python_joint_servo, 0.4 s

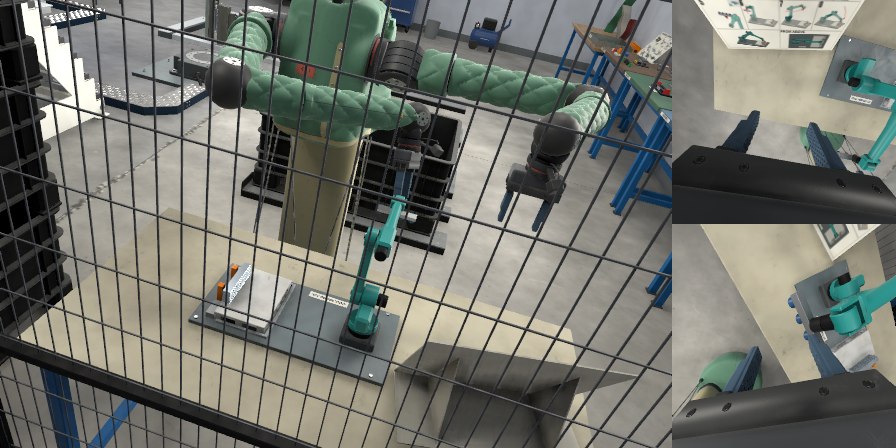R joints 90 -12 -97 113 65 -91 48, 424 365 276, 38 11 -92, 91 -23 34, 66. L joints 132 84 -125 107 95 -95 21, 636 638 403, 1 0 -100, 0 -100 0, 66. Torso joints 740. Base. Camera 1680 409 929, -83 -14 -54, -27 95 17
right.servo_j([1.579, -0.210, -1.686, 1.973, 1.140, -1.593, 0.843])
right.gripper.move(0.066)
left.servo_j([2.306, 1.468, -2.187, 1.859, 1.664, -1.651, 0.374])
left.gripper.move(0.066)
torso.move(0.740)
base.move(0.000, 0.000, 0.000)

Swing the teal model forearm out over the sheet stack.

right.servo_j([1.560, -0.216, -1.621, 1.954, 1.193, -1.682, 1.107])
left.servo_j([2.307, 1.467, -2.186, 1.858, 1.665, -1.652, 0.374])
torso.move(0.738)
